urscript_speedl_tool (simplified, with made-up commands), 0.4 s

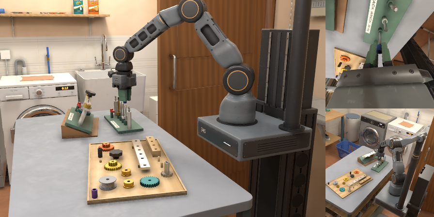R -164 303 1408, 0 100 0, 61 0 79, 14. Base. Camera 439, 0 24 97, 100 0 0

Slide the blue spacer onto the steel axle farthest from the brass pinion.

speedl(in_tool([0.004, 0.007, 0.010, 0.00, 0.00, 0.00]), a=5)
rq_move(255)
set_base([0.000, 0.000, 0.000])
